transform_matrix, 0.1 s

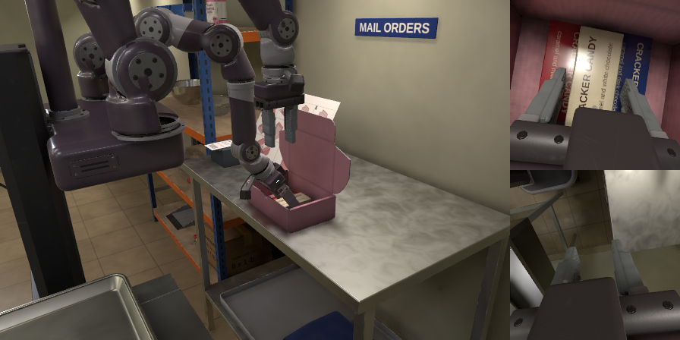R 333 -203 304, 0 0 -100, 100 0 0, 41. L 480 0 38, 58 1 -82, 0 -100 0, 69. Base. Camera -108 -891 560, 44 81 -37, 87 -49 -4
right matrix: 0.002 1.000 0.002 0.333 1.000 -0.002 0.001 -0.203 0.001 0.002 -1.000 0.304; gripper: 0.041
left matrix: 0.818 0.005 0.575 0.480 0.001 -1.000 0.007 0.000 0.575 -0.005 -0.818 0.038; gripper: 0.069
base: 0.000 0.000 0.000

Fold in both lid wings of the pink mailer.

right matrix: 0.002 1.000 -0.011 0.348 1.000 -0.002 0.002 -0.204 0.002 -0.011 -1.000 0.293
left matrix: 0.818 0.005 0.575 0.477 0.001 -1.000 0.007 0.000 0.575 -0.005 -0.818 0.059
